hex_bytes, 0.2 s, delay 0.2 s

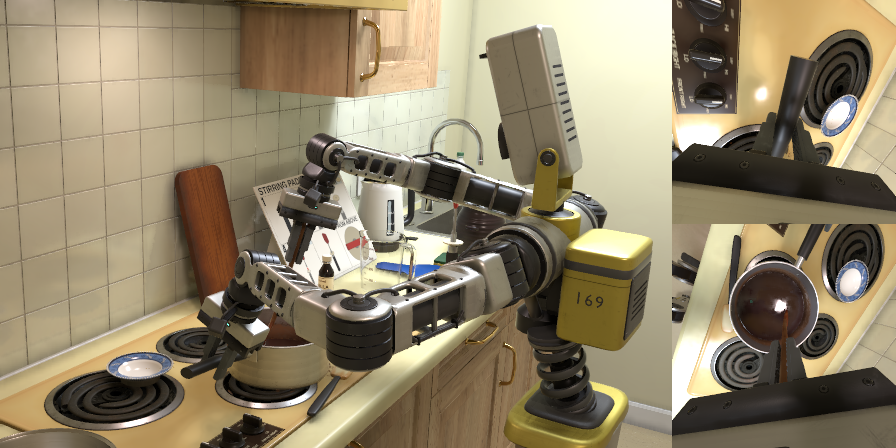R -63 438 1445, -26 96 -4, -95 -26 -19, 9. L -187 580 1245, -37 91 19, -78 -42 47, 23. Base. Camera 673, 1 25 97, 100 -4 0

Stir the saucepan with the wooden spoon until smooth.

8F474C7BD844864810FFF800800800800800800D7B800800800
